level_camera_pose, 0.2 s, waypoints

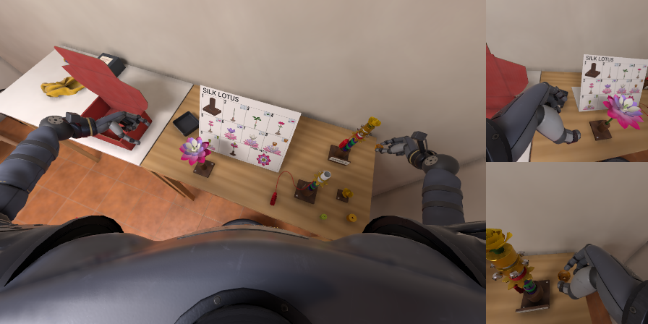R 562 638 353, -38 85 37, 72 2 70, 13, tips 15 27 125, 15 66 125, 6 43 72, -10 40 65, -21 39 58. L -381 570 377, 69 71 -15, -22 0 -98, 46, tips 15 -5 124, 15 -88 125, 6 -44 74, -10 -40 66, -21 -39 59. Base. Head 0 66. Camera 806, 0 91 41, 100 0 0
R640660338462585537572502570013t500500500i500500500m500500500r500500500l500500500 L405643344569571485478500402046t500500500i500500500m500500500r500500500l500500500 B500500500 E500500

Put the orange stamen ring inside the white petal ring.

R636648334458586528562505578011t500501499i500499500r500500501l500500501 L405643345569571485478500402046 E501500
